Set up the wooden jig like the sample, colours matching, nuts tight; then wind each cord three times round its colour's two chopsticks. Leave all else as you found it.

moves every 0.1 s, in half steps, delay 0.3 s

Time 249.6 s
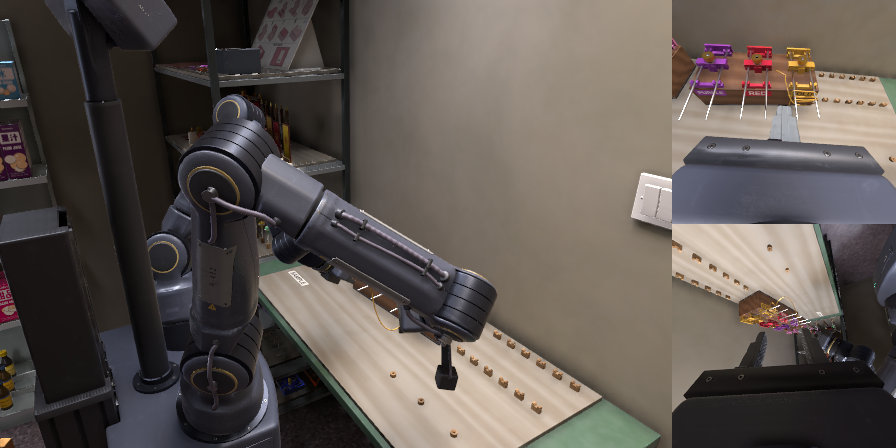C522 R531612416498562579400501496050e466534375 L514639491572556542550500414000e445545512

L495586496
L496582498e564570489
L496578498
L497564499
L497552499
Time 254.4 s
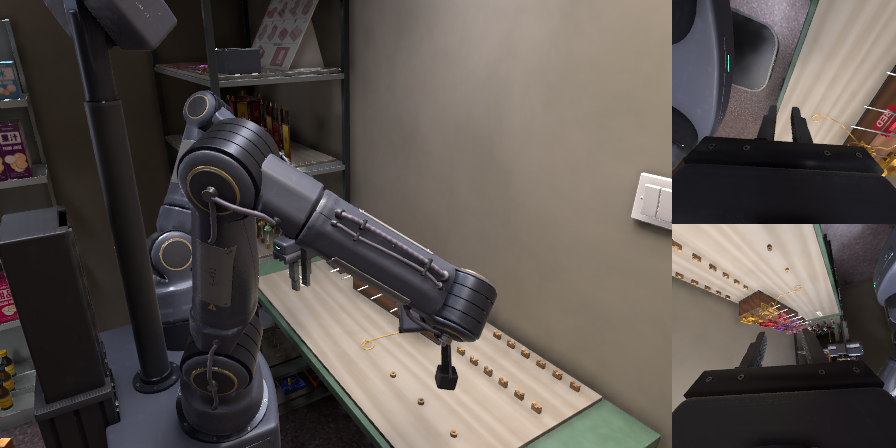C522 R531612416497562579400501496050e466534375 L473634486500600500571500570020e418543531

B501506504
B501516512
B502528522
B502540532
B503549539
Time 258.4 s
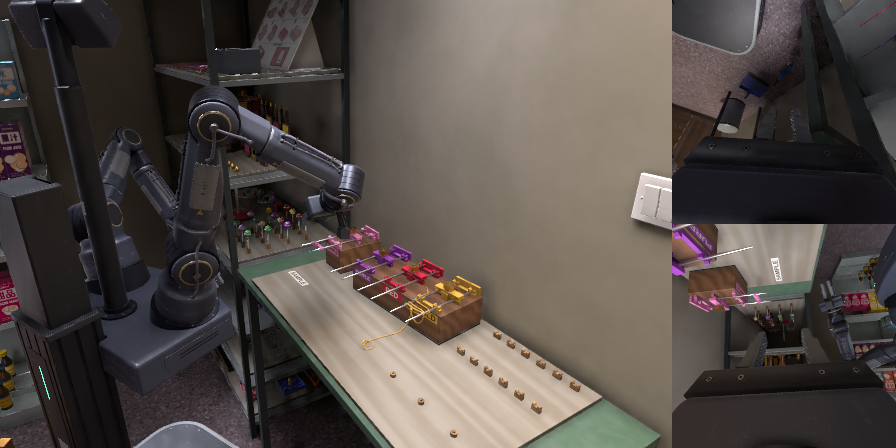C522 R479612533464562570412501453050e438534469 L396695587551584481534501594020e317592623

L482566567500500493500
L478562572e529524508
L476556573499500498500
L475552576
L475552576
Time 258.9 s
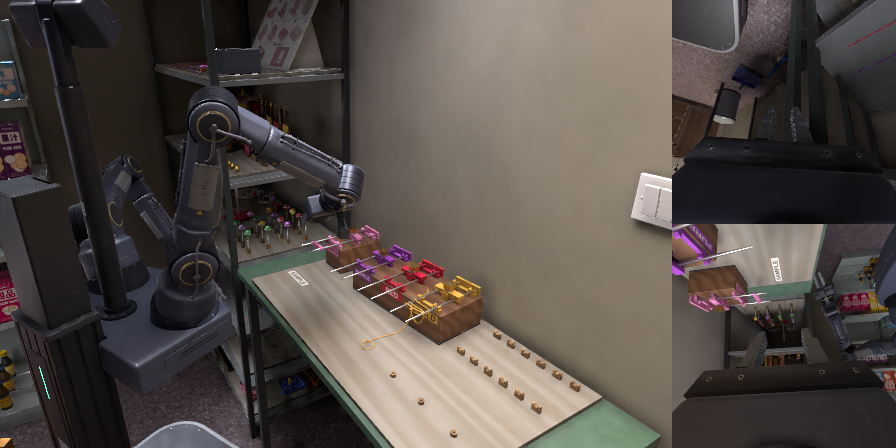C522 R479612533464562570412501453050e438534469 L391716604560577478534500594020e319604625

L477552575
L480546565
L484534549
L490518528
L494508513
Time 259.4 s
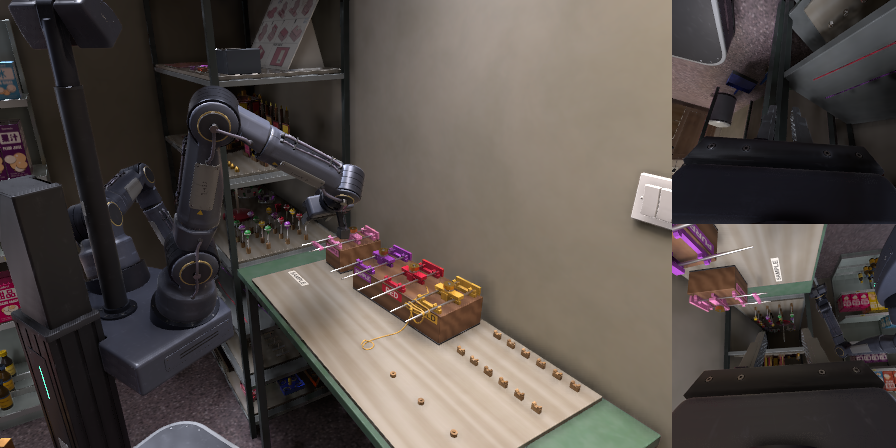C522 R479611533464562570412501453050e438534469 L385731624561576477534501594020e328612627

hold
hold
hold
hold
L507508500501500497509e494512499
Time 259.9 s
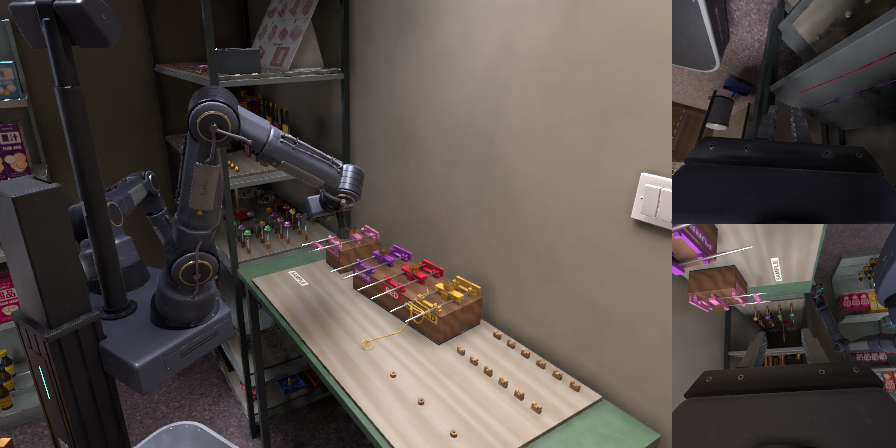C522 R479611533464562570412501453050e438534469 L383734628560576478534500594020e329615627

L516518502e502528499
L527534504498500494500
L538542506497500492500
L542550506497500492500
L546546508499500491500
L553536511
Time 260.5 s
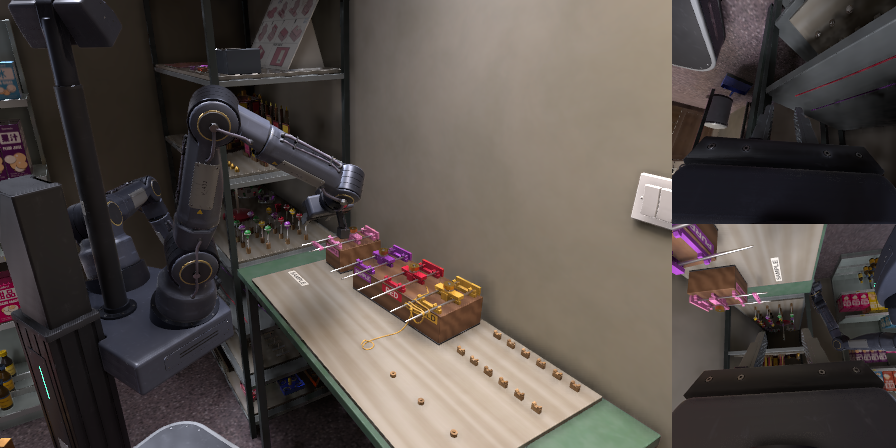C522 R479612533464562570412501453050e438534469 L390742629564573476534500594029e331624626

L557526511
L550518511500498500500
L538518506
L523518502
L511518498
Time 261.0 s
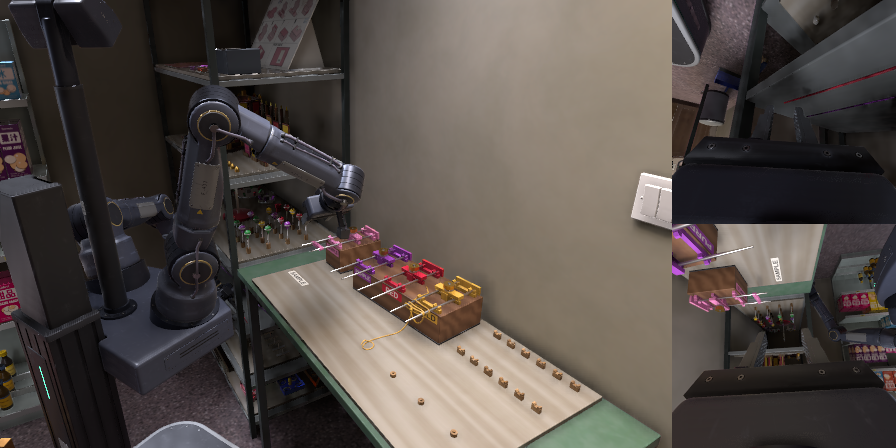C522 R479612533464562570412501453050e438534469 L403750632566571476534500594029e341636622

L502514499
hold
L498502501
hold
hold
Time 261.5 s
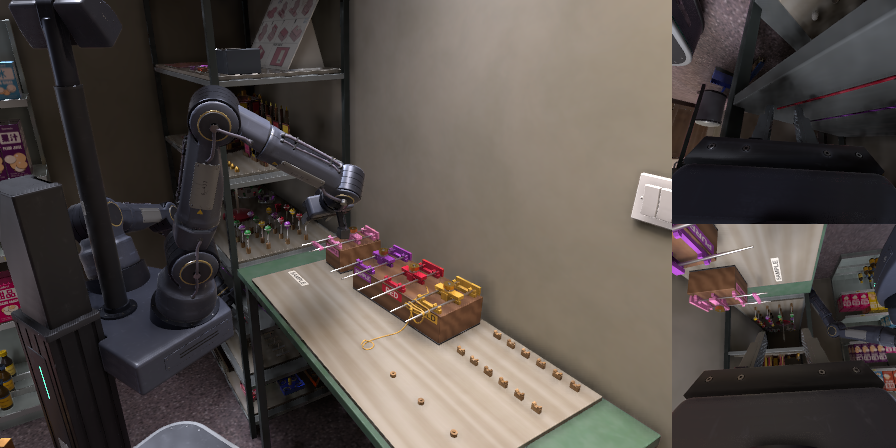C522 R479611533464562570412501453050e438534469 L405753632566571476534500594030e344641620

L499502498500500500471
hold
hold
hold
L499502498
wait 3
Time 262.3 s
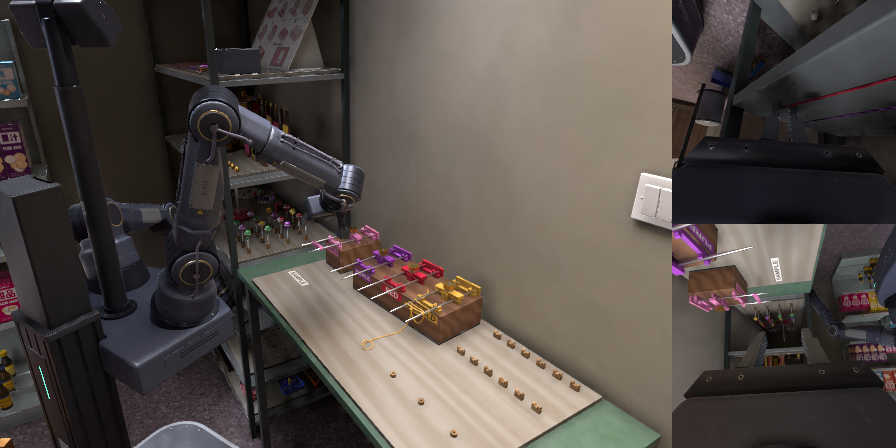C522 R479611533464562570412501453050e438534469 L405753633567571476534500594000e344641620

L499502498
L494494499
L489484498e480484510
L470478494e467474515
L452476488
L437478484
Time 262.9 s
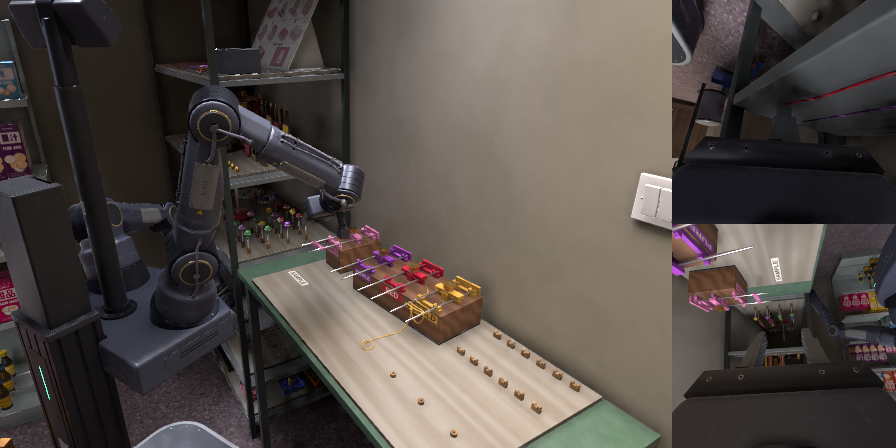C522 R480612533464562570412501453050e438534469 L404752632566571476534500594000e343640621

L435482480
L447486484
L465490487
L484494494
L493498497
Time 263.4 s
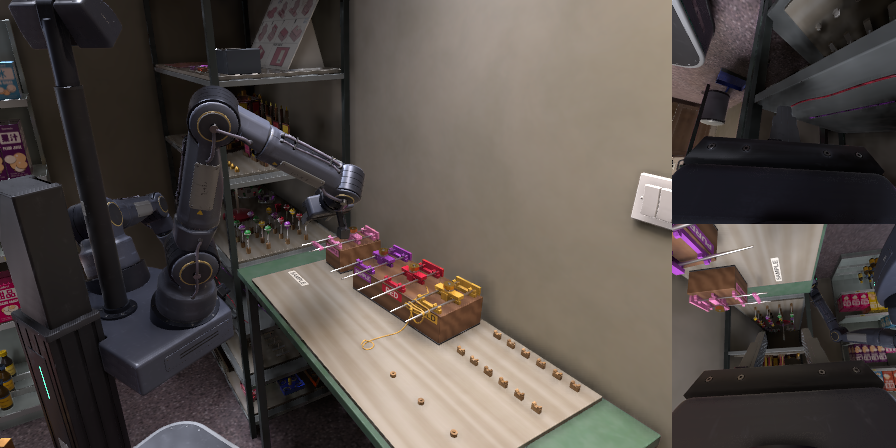C522 R479611533464562570412501453050e438534469 L391747629566571476534500594000e331632624

hold
hold
L514502503500500500520
L529506508
L548510512
L559512514502502499500
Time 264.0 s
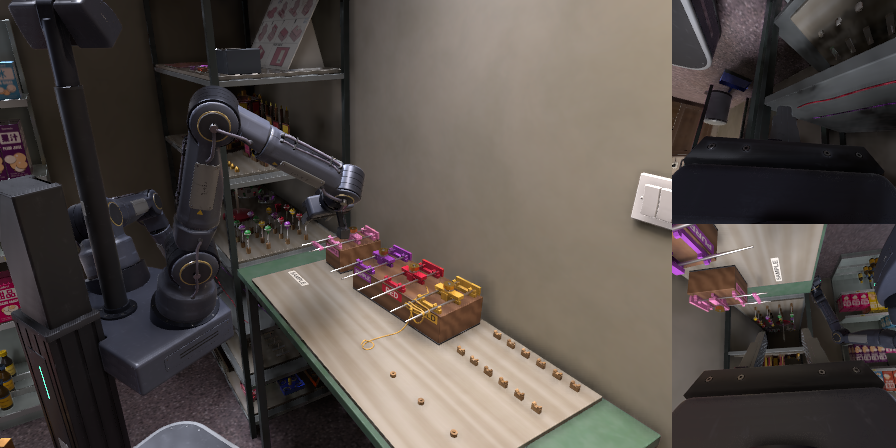C522 R479611533464562570412501453050e438534469 L389747628566571476534500594000e330632625

L562514515
L553516511
L535518506
L519520500
L504516499
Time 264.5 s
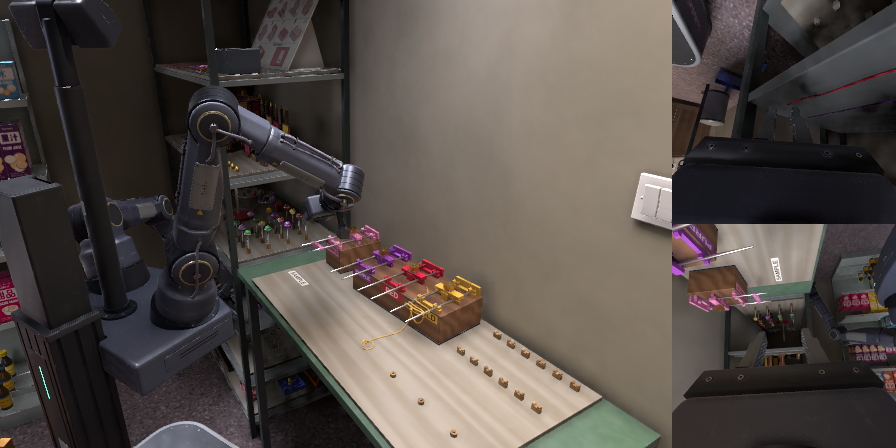C522 R479612533464562570412501453050e438534469 L401750632566571476535500594020e342638622

L500508500
hold
hold
hold
L497504499500500500480
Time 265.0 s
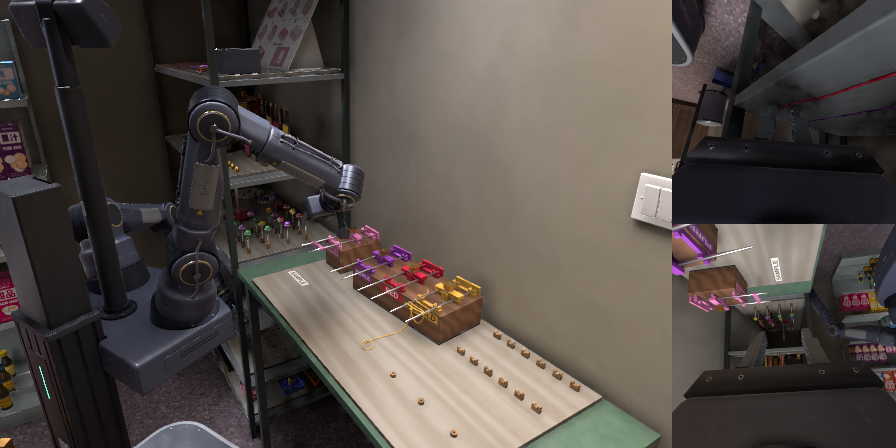C522 R479611533464562570412501453050e438534469 L405753632567570476535500594021e344641620

hold
hold
hold
hold
L501504502
L500504500
